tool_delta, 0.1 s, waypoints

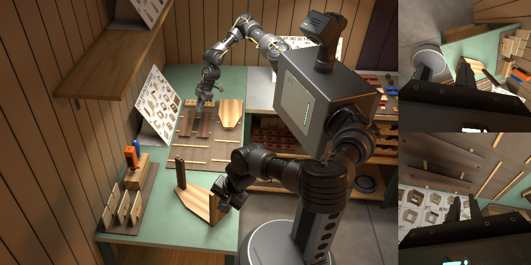R -36 1095 1490, -33 93 -16, 42 0 -91, 20. L 46 956 737, -26 95 16, -80 -31 52, 0. Base. Camera 1264, -2 65 76, 100 3 0

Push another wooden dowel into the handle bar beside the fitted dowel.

R602381523518500545500 L500500500500500500505 B500500500
